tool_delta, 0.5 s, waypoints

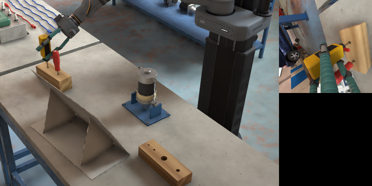R -434 982 1733, -70 53 -48, 11 74 66, 59. Base. Camera 1953, 1 57 82, 100 -2 0

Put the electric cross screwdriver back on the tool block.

R493511508500500500491
